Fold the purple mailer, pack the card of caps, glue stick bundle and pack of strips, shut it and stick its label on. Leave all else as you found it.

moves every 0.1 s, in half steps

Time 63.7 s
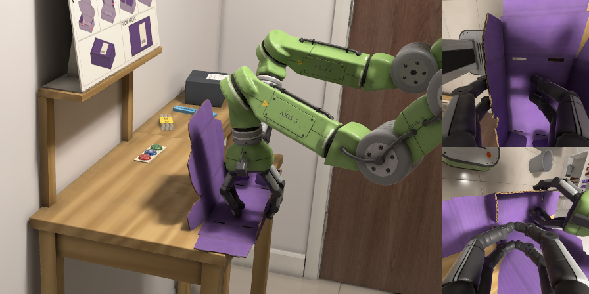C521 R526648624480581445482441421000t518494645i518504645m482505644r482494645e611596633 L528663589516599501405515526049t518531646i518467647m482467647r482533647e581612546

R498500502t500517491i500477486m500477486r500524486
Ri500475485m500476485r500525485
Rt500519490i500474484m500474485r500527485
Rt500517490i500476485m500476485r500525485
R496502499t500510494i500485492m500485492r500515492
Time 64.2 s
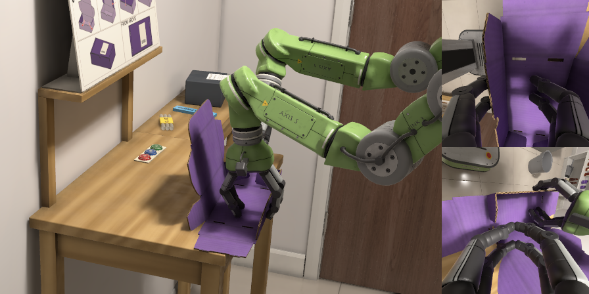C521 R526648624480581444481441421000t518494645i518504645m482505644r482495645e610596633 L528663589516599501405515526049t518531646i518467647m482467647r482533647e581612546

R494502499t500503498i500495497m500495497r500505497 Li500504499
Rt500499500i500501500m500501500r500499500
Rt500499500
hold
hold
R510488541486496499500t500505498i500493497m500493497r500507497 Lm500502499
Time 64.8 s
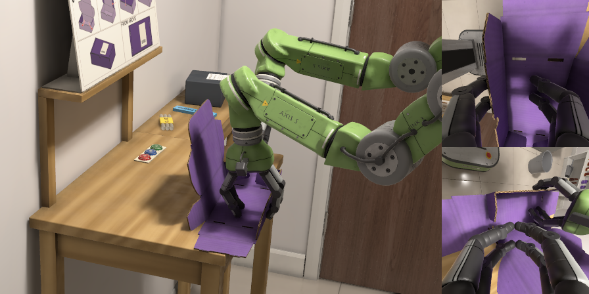C521 R525648624480581444481441421000t518492645i518506645m482507645r482493645e610596633 L528663589516599501405515526048t518531646i518467646m482467647r482533647e581612546

R525478582474494497500t500502498i500497498m500497498r500503498 Li500505499
R533490600474496499500t500492501i500509501m500509501r500492501 Lt500513502
R540512599477496502500t500483501i500519502m500518502r500482502
R547528593481498502500m500517502 Lm500502500
R555536582487500502500t500491501r500489501
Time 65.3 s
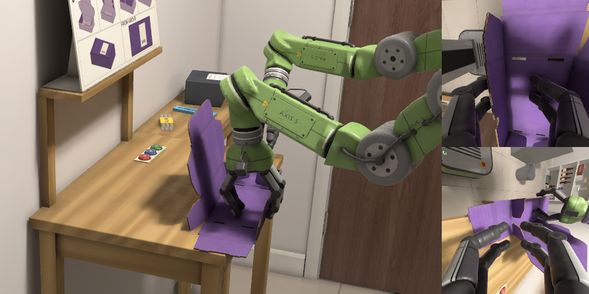C521 R535647648482567427484425435025t518479646i518519646m482520646r482480647e605593646 L528663589516599501405515526048t519531646i518467646m482467646r482533647e581612546

R567546562491500502500t500498500i500504500m500504500r500496500
R574556539494500501500
R557574509496500499500t500501500r500501500 Li500505500
R532582484498498500500m500499500
R509554465i500499500 Lt500513503i500504500
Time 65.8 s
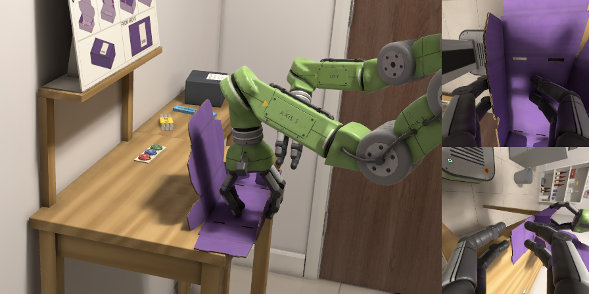C521 R550663656481562424486421440031t518477646i518523646m482523646r482487644e609598650 L528663589516599501405515526048t519532646i518468647m482468646r482533647e581612546

R495530450t500501500r500490503
R483508450 Lm500500501
R484496458r500498500
R491482474 L505522495
R494468491 Lt499513503i500504499m500501499
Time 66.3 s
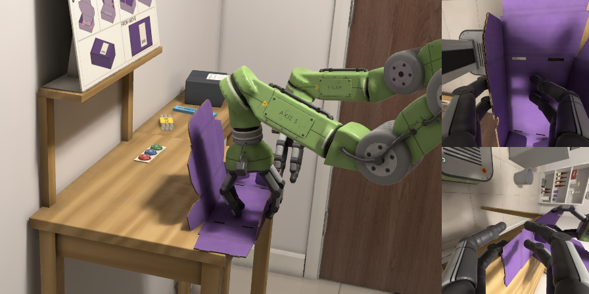C521 R549665645482562424486421440029t518478646i518522646m482523646r482478647e612600643 L528663589516599501405516526048t519531646i518467647m482467647r482533647e581612546

R488462500 Lm500501499
R473460501r500501500
R460452496
R452440487
R452438476
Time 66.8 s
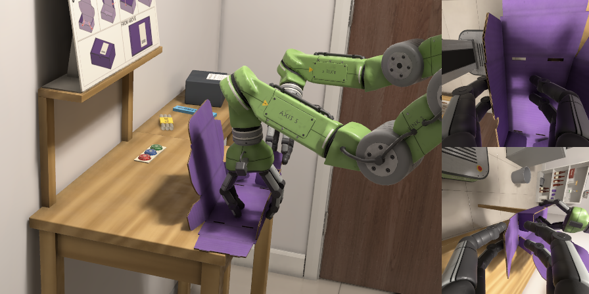C521 R541652644482562424485421440029t518478646i518522646m482523646r482476647e609595644 L528663589516599501405515526048t518531646i518467647m482467647r482533647e581612546

R456444465r500503499
R462452456r500503499 Lt499513502
R467460449t500503499i500496499m500497499r500505498
R470470443t500506498i500491498m500492498r500509498 Li500503499
R477482453t500506498i500492498m500492498r500507498 Lt499511502
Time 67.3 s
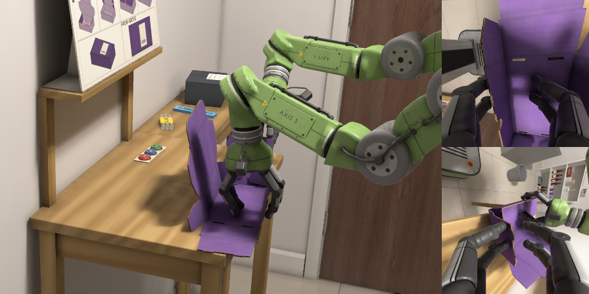C521 R532640632482562424486422440025t518479646i518519646m482520646r482481645e608592640 L528663589516599501405515526049t518533646i518468646m482467646r482533647e581612546

R490502500t500499501i500503501m500502501r500497501
R502522551r500493502
R509536567 Lt500510502i500502500
R509540557r500497501
R506528532t500499500 Lt500509502
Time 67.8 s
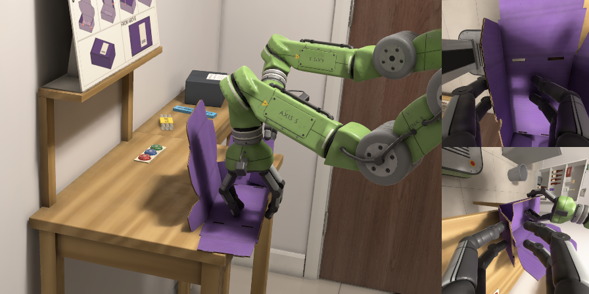C521 R532646641482561423486421441028t518478647i518521647m482521646r482478647e604593645 L528663589516599501405515526049t518533646i518467646m482467646r482533647e581612546

hold
R500500498t500501500
Rt500501500
hold
hold
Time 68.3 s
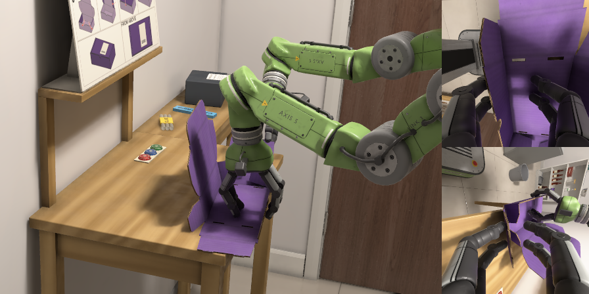C521 R533647643482562423486421440028t518478647i518522647m482522646r482478647e604593646 L528663589516599502405515526049t519533646i518467647m482467646r482533647e581612546

R500496543t500506500i500495500m500495500r500505500 Lt499509503
R495492580 Lt499508503
R463490574502500498500t500506500i500495500r500505500
R428490543507500497500t500506500i500495500m500495500r500505500
R406490510509500498500t500506500i500495500m500495500r500505500
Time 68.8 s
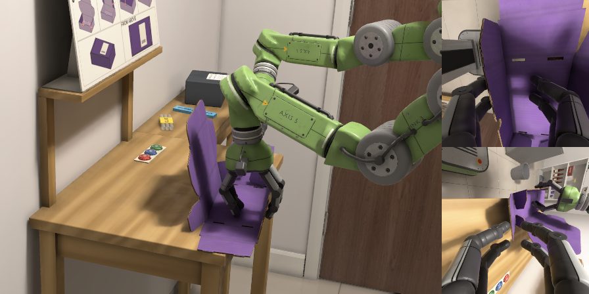C521 R525645657483563424485422439016t518485647i518516647m482517646r482483647e594588656 L528663589516599501405515526049t518532646i518467647m482467646r482533647e581612546

R399490482508502500500t500506500i500495500r500505500
R406490457508502500500t500506500i500495500m500495500r500506500
R418490437t500506500i500495500m500495500r500506500
R445492416504502499500t500505500i500495500m500495500r500506500
R473494407504502501500i500495500m500495500r500506500 Lt500509502
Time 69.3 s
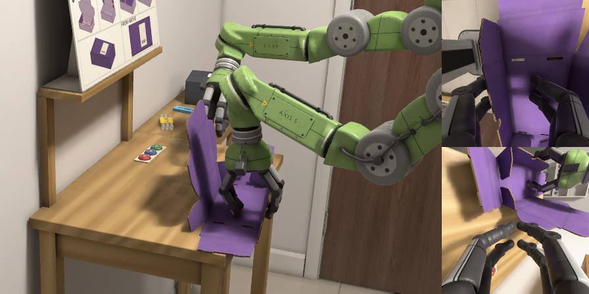C521 R503643645483566427484425436000t518494647i518509647m482509647r482491647e580584654 L527663589516599501405515526049t518531646i518466647m482467646r482533647e581612546

R505496434i500495500m500495500r500505500
R525498468t500505498i500495498m500496498r500505498 Li500504500
R531500488i500494497m500495497r500506497 Li500504500
R532502492m500496498
R533502490i500494498m500495498 L507522495i500504499
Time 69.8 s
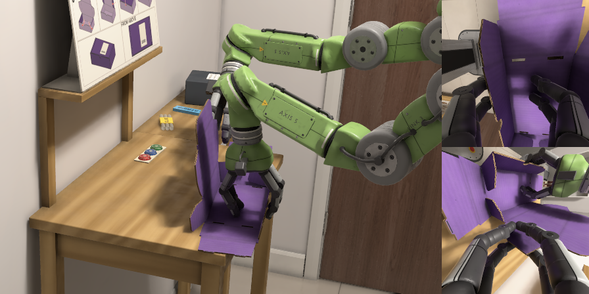C521 R509642636482567428484426435000t518495647i518507647m482507646r482495647e588589647 L528663589516599501405515526049t519532646i518467647m482467646r482533647e581612546

R527502495i500494498
R503504529 Lt499508502
R481508568
R493512590
R524516594498500500500t500504498i500495497
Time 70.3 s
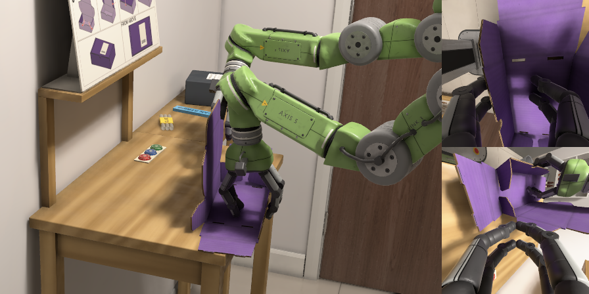C521 R510644647483567427484425435000t518495647i518507647m482507646r482495647e586587653 L527663589516599502405515526049t518532646i518467647m482467646r482533647e581612546

R558518577494500501500t500499499i500499499m500499499r500500499 Lt499507502
R583518555491500502500t500490499i500507499m500507500r500491500 Lt499508502
R597522533489500504500t500485499i500513500m500513500r500486500
R597532515487500504500t500487500r500487500e555526501 Lt499508502
R571558502485500503500e533536506 Le498500500
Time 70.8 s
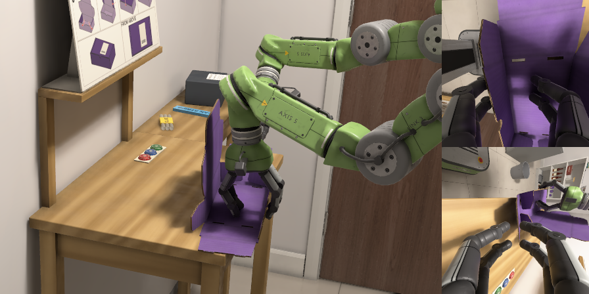C521 R531650661480559422486419442019t518482646i518517646m482517646r482484646e597590659 L528663589516599501405515526049t518533646i518467646m482467646r482533647e581612546

R540578495485498503500i500503500
R515556495490498500500
hold
R500502498
R500500498
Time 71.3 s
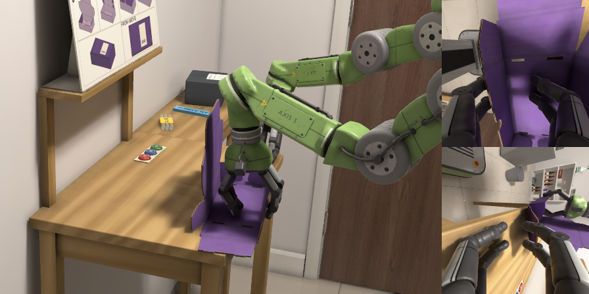C521 R537660661481553417487415449025t518480647i518520646m482520646r482480646e597595662 L527663589516599501405515525049t518532646i518466647m482467646r482533647e581612546

hold
hold
Lt500502502i500502500m500502500r500497500
L509522496t500497500i500508499m500507499r500493499
L509524496t500488498i500520495m500519495r500480495
Rr500499501 L511524494t500480495i500532490m500529490r500471490
